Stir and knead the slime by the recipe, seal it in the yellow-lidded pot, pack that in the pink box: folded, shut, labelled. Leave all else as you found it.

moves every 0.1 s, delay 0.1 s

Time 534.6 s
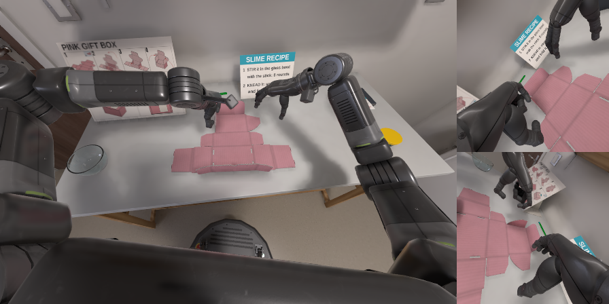C558 R534601354492600505416491554086t515496625i521598625m504598625r487598622l473597606e593591282 L484601344501600502475502403026t516482607i516425608m506456574r490460566l479461560e399546304 E506554

L500500498
hold
hold
hold
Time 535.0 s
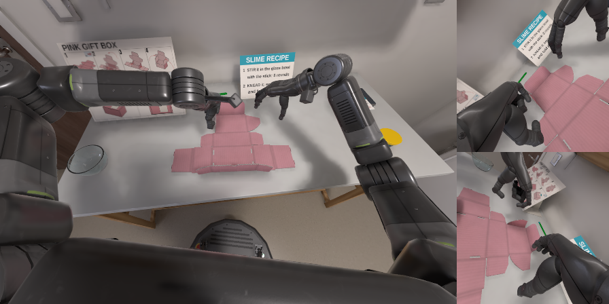C558 R534602354492600505416491554086t515496625i521598625m504598625r487598622l473597606e593591282 L484602343500600501478501402026t516482607i516425608m506456574r490460566l479461560e401546305 E506554

L500499498
L500499497
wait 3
Rm500499500
Rt500498500i498502500m500486498r500493500l499500500
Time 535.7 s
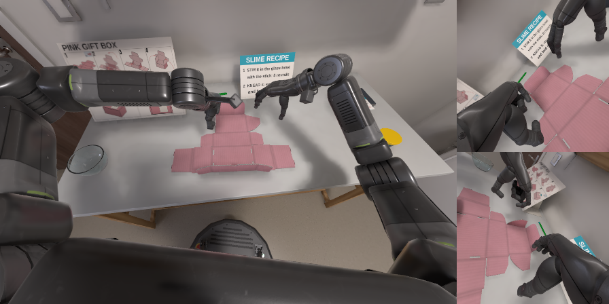C558 R534602354492600505416491554086t515496625i521598625m504598625r487598622l473597606e593591282 L484602343500600501478501403026t516482607i516425608m506456574r490460566l479461560e400546305 E506554

Rt500495499i496505499m500460483r500465492l501481504
Rt500493499i495507499m501452464r502446469l505453493
Rt500493499m502463453r503453451l507444467
Ri498503499r502476456l504464453
